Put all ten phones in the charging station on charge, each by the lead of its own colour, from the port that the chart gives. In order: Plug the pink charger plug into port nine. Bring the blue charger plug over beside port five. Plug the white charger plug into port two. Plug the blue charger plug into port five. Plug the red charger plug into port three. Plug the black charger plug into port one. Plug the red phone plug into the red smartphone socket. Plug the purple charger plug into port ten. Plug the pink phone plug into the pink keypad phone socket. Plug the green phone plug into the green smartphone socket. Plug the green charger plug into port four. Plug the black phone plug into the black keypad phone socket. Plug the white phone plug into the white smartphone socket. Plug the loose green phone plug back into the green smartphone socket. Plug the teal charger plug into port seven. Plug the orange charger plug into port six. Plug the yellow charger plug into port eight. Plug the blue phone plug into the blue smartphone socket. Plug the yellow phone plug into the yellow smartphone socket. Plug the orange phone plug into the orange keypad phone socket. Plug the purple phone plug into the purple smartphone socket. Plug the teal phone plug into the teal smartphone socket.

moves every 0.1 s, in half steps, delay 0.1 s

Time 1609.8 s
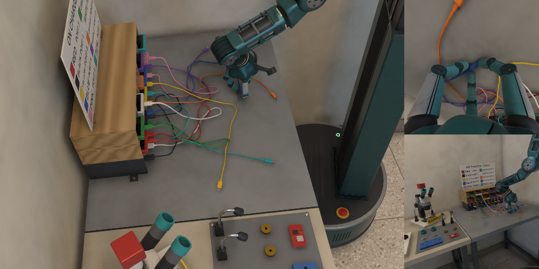C552 R515765500497599512424506435020t500484653i521512652m487508652e558678502

R501506504i506504502
R500504506500500500500
R500504508498500499500i504503502
Ri504503502
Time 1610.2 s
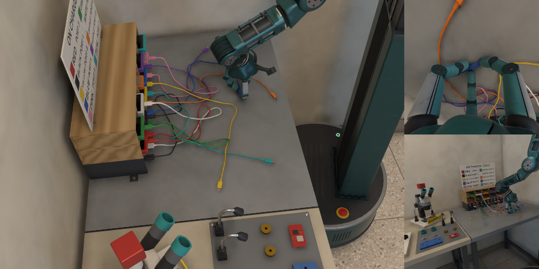C552 R515765501497599512424505435024t500484653i525515653m487508652e558678502

Ri504502502
R501506502500500500500i504502501
hold
hold
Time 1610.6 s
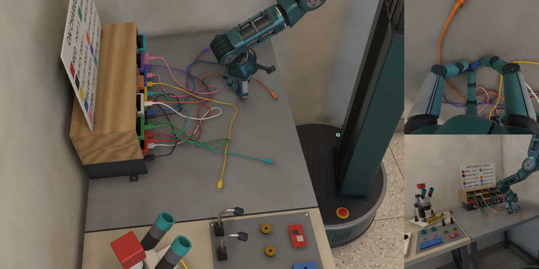C552 R515765501497599511424505435025t500484653i526515653m487508652e558678503

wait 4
R502504501500500500500
R501504502498500499500
Ri504502502
Ri505503502
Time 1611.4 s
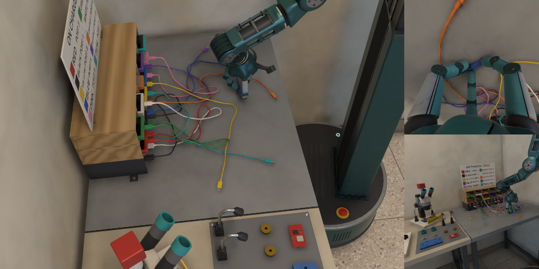C552 R515765501497600509424504435025t500484653i527516653m487508652e558678503

hold
Ri506503502
hold
hold
hold
Ri506504502
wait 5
Rt500505500m504498500
hold
Rt500506500i507504502m504498500
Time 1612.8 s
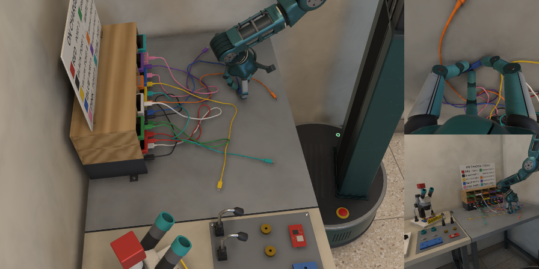C552 R515765501497600509424504435021t500488653i527516654m489506653e558678503

Rt500504500m505497499
hold
Rt500504499m506497498
Rt500506498m507496497
